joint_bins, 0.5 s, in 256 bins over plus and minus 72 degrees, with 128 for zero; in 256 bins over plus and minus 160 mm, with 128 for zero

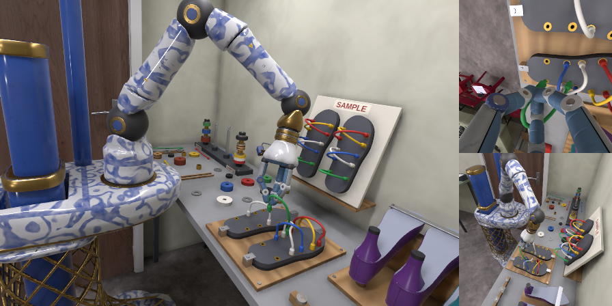R joints 40 27 4 103 -23 61 8, 348 -319 159, -31 -17 -94, 83 -53 -18, 0, tips 0 -6 147, 1 3 145, -8 7 148. Torso joints 533. Base. Camera -59 -765 451, 50 82 -29, 86 -49 9

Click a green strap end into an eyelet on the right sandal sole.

121 145 122 126 117 123 141 105 128 128 128 128 128 128 128 128 128 128 128 128 128
